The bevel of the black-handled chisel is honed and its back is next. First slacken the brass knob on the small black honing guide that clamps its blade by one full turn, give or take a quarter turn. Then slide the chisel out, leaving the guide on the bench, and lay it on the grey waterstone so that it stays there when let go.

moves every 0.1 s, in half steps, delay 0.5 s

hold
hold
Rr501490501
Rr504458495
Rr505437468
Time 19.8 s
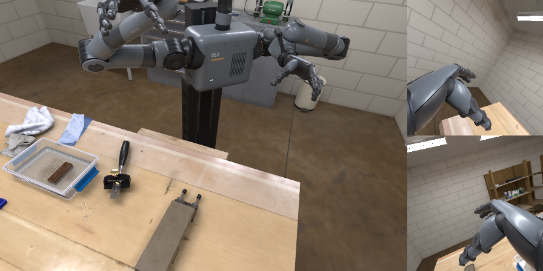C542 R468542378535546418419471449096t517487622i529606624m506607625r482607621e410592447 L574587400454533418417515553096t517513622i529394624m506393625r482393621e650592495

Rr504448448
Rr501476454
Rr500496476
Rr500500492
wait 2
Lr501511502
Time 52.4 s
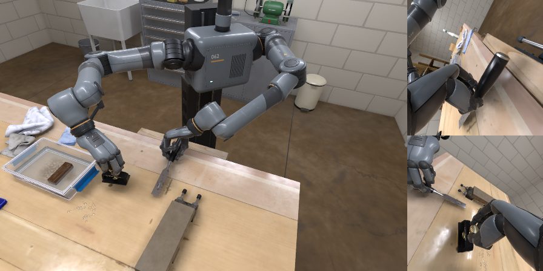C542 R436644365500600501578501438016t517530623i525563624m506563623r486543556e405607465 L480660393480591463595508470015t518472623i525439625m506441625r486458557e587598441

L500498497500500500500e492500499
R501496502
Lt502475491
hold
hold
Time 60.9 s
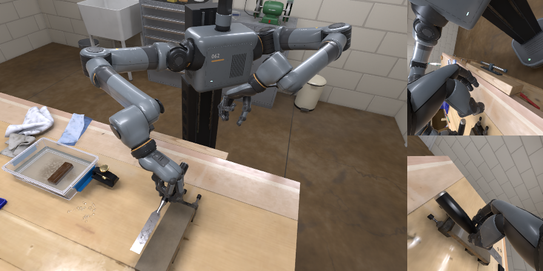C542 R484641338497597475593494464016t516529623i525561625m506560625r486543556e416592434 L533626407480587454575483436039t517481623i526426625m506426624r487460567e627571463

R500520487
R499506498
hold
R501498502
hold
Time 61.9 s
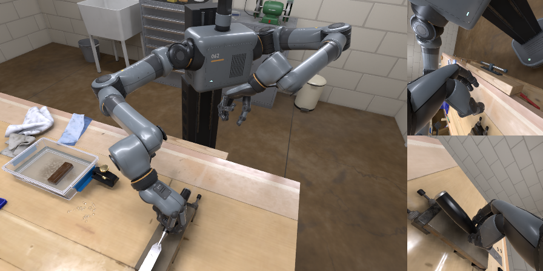C542 R487649322496597474593494463016t516528623i525561625m506560624r486543556e427610420 L533626407480587454575483436039t517481623i526426625m506426624r487460567e627571463

R498510501
R500506500
R501502502
hold
hold
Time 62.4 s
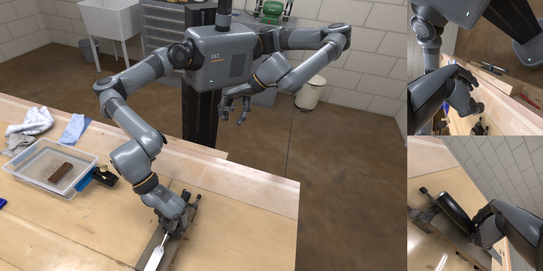C542 R487653321498597474594493465016t516528623i525561625m506560624r486543556e428612420 L533626407480587454575483436039t517481623i526426625m506426624r487460567e627571463

R500502500t502517495i499490497m500492497
Rt500504499i500498499m500498499
R500500500t500499500i500501500m500501500 L500500500
Rt500499500i500502500m500502500
R500498500t500499500i500502500m500502500
R500494500t500498500i500503500m500502500
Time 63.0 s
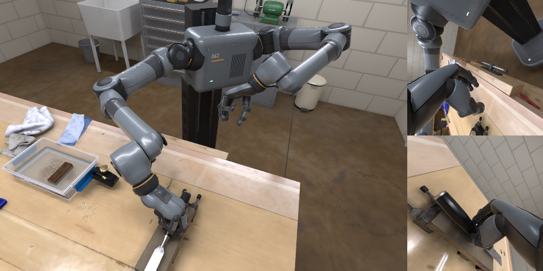C542 R487654321498596474594493465016t516528623i525561625m506560624r486543556e428612420 L533626407480587454575483436039t517481623i526426625m506426624r487460567e627571463

R500478503t501494500i501508500m500507500r500499503
R499462506t501489500i501512500m500513500r500499505
R491450512501504502500t501491500i501511500m500513500r500499505
R479444519507510502500t501495500r500499505
R459444532510514503500t501499500r500499505
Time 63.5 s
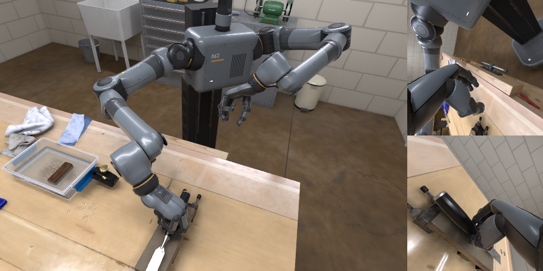C542 R487654322498597474594493465020t515526623i525563625m506562625r486543556e428612420 L533626407480587454575483436039t517481623i526426625m506426624r487460567e627571463

R441448545511516504500r500499505
R430460554511518504500e458420557
R429470555511518504500e468396563
R444482545510512503500e482416552
R462490536508508501500e485476537
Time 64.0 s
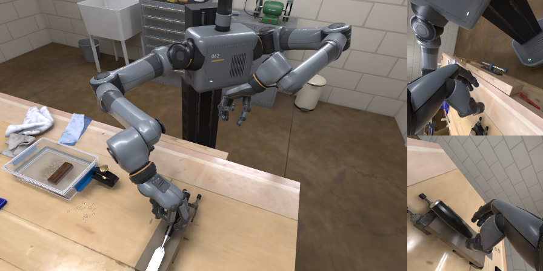C542 R485643324496597476592494462044t516516623i526576625m506576625r487542562e425607422 L533626407480587454575483436039t517481623i526426625m506426624r487460567e627571463

R465496530507508502500e479532529
R456496531507510502500
R440496544510512503500
R426498554511516504500
R421502558512518506500
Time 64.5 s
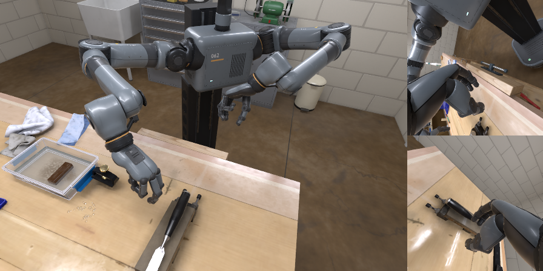C542 R467633337490598485585501448045t517516623i526577625m506577625r487541566e416585436 L533626408480587454575483436039t517481623i526426625m506426624r487460567e627571463

R421510558512518506500 L501500502
R423524554511518504500e486536551
R428534550511518504500e489526549
R442540539511514504500
R458542527510512503500
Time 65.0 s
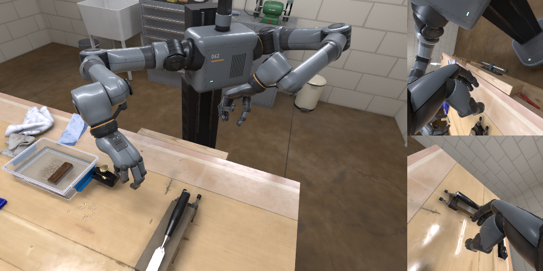C542 R453632349487599494579507439045t517516623i526577625m506577625r487541566e410599446 L533626407480587454575483436039t517481623i526426625m506426624r487460567e627572463

R475538517507508502500 L500500500
R489528509504504502500
R495514504
R498504501501502502500
hold
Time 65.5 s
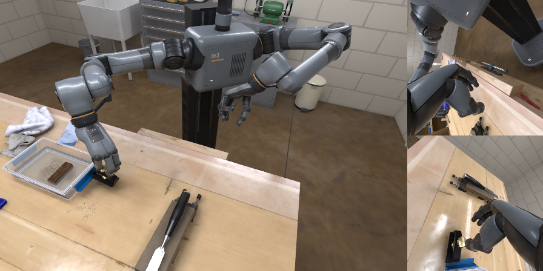C542 R434638363483598505568515429045t517516623i526577625m506577625r487541566e406609460 L533626407480587454575483436039t517481623i526426625m506426624r487460567e627571463

hold
hold
hold
hold
R500500500
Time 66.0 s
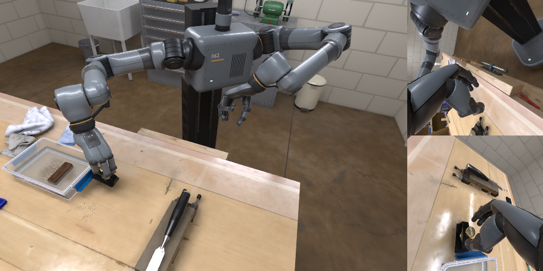C542 R430645366482598510565519426045t517516623i526577625m506577625r487541566e406610463 L533626407480587454575483436039t517481623i526426625m506426624r487460567e627571463

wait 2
R500508500t500504500i500495499m500496499
R500516503t500509500i499490499m500490499
R498514504t500512500i499487500m500488500
R498508501t500511500i499489500m500489500
R500504500t500510500i499490500m500489500
Rt500497500i500499500m500495500
Rt500500499i500498500m500500499
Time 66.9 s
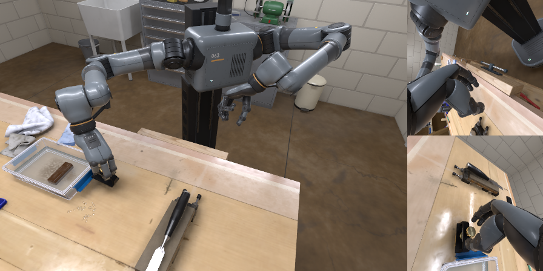C542 R430646366482598510564519426041t517518623i526574625m506575624r487541566e406611463 L533626407480587454575483436039t517481623i526426625m506426624r487460567e627571463

R498502501t501513497i500494498m500497498r500500499
Rt502525492i499488496m500492496r500500497
Rt503530489i499485494m500488495
Rt504528489i499484494m500487494r500500497
R500498500t504528489i499483494m500486494r500500497
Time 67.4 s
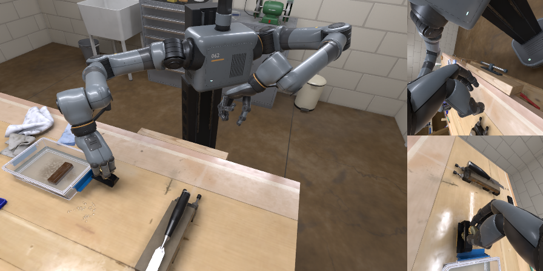C542 R430647366482598510564519426020t517526624i525563625m506562625r487541566e406611463 L533626407480587454575483436039t517481623i526426625m506426624r487460567e627571463

R500496500
R500492500r500500497
R500490500500498500500
R502490499500492500500r500501497
R503494498500486500500
